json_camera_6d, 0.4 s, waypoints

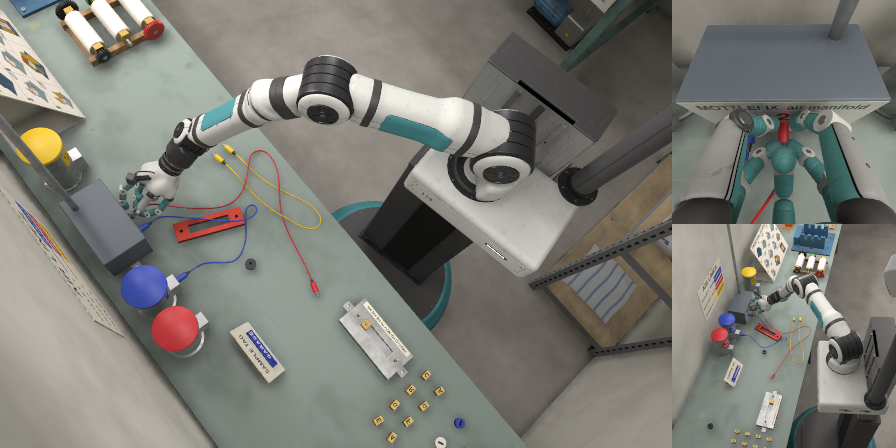R -494 -37 1285, -67 64 38, -6 -55 83, 23, tips 0 -23 146, 23 -7 146, 0 15 145, 12 -17 93, -15 4 145. Base. Camera 1323, 16 -33 -93
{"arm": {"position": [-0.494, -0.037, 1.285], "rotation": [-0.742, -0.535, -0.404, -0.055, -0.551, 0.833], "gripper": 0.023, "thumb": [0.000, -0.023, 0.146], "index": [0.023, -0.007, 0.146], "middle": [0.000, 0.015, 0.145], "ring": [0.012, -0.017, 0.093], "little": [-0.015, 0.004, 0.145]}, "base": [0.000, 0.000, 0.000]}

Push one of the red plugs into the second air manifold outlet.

{"arm": {"position": [-0.502, -0.032, 1.278], "rotation": [-0.731, -0.544, -0.411, -0.064, -0.545, 0.836], "gripper": 0.008, "thumb": [0.000, -0.026, 0.147], "index": [0.025, -0.011, 0.149], "middle": [0.001, 0.002, 0.140], "ring": [0.012, -0.017, 0.093], "little": [-0.002, -0.001, 0.141]}, "base": [0.000, 0.000, 0.001]}
